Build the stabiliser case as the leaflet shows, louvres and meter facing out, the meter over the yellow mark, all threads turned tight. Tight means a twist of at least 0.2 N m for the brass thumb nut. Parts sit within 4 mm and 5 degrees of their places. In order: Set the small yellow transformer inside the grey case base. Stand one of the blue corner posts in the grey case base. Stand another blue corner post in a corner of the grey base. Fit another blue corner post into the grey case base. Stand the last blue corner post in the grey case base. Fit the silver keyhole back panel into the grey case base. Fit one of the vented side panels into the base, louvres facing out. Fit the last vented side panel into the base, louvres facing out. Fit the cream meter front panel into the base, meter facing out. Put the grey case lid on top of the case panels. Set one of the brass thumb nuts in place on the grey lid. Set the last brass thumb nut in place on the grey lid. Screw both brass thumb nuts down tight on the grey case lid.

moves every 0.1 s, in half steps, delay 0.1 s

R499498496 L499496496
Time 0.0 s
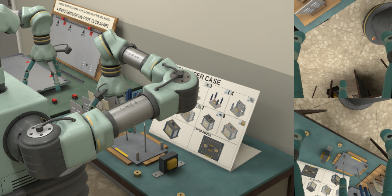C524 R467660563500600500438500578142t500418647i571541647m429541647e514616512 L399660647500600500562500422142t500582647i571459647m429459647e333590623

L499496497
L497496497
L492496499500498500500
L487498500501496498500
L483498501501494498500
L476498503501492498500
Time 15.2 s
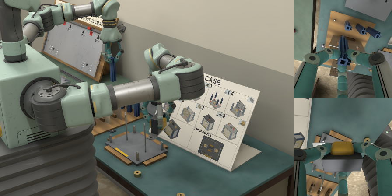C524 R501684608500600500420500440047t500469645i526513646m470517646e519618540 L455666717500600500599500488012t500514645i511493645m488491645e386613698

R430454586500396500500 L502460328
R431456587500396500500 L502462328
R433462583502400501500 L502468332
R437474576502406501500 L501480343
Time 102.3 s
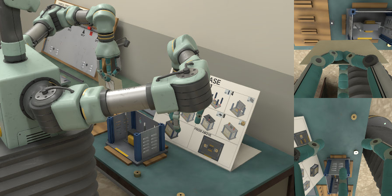C524 R521667570500600500401500486078t500453647i541523647m460523647e519610499 L459661651501600501593499462000t500506645i505497646m492496646e401613694

L555492358
L546528380497500501500
L530554415
L516564453
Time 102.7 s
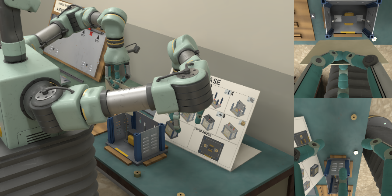C524 R521667570500600501401500486078t500453647i541523647m460523647e519609499 L468661629500600501593500462000t500506645i505497646m492496646e422611684

L504556480
L499542496
L496528499
L498514499
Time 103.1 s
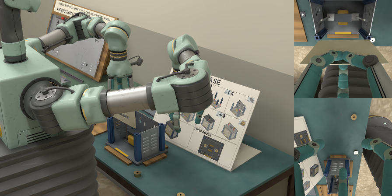C524 R521667570500600501401500486078t500453647i541523647m460523647e519610499 L469670625500600500593500462000t500506645i505497646m492496646e428618681

hold
hold
hold
hold
L497498501499500502500
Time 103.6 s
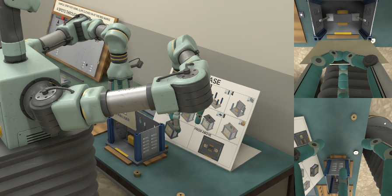C524 R521667570500600501401500486078t500453647i541523647m460523647e519610499 L469672625500600500593500462000t500506645i505497646m492496646e428620681

L497502503499502504500
L499506504499504504500
L499510504
L499510504499504502500
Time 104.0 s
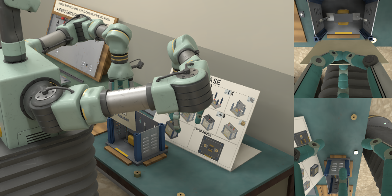C524 R521667570500600501401500486078t500453647i541523647m460523647e519610499 L469673625498600499592501461000t500506645i505497646m492496646e428620681

L497510501
L496510501
L496512499
L496512499
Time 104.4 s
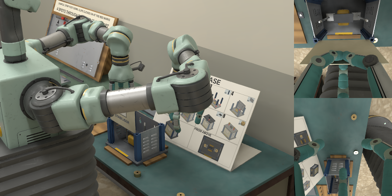C524 R521667570500600501401500486078t500453647i541523647m460523647e519610499 L469675626497600499592502460000t500506645i505497646m492496646e428621681

L498512499
L498508499
hold
hold
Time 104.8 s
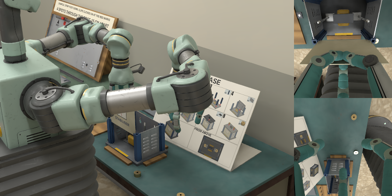C524 R521667570500600501401500486078t500453647i541523647m460523647e519610499 L469677625497600499592502460000t500506645i505497646m492496646e428623681

L496498501
hold
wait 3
L498512499
L498530499
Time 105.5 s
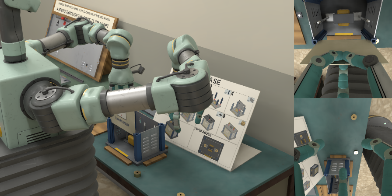C524 R521667570500600501401500486078t500453647i541523647m460523647e519610499 L469678626497600499592502460000t500506645i505497646m492496646e428623682

L498552499
L498568499
L498576499e501562498
L498578499503500499500
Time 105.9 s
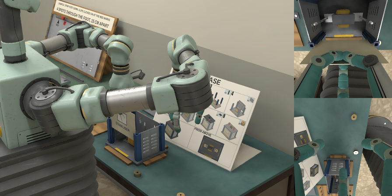C524 R521667570500600501401500486078t500453647i541523647m460523647e519610499 L469684626497600499592502460000t500506645i505497646m492496646e428628682

L497574501
L497566501
L497550501
L498534499
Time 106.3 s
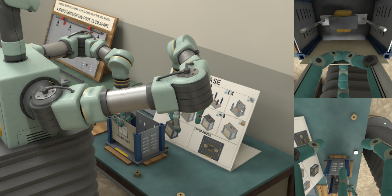C524 R521667570500600501401500486078t500453647i541523647m460523647e519609499 L470697626498600500592502460000t500506645i505497646m492496646e428637681

L498518499
L498508499
hold
hold
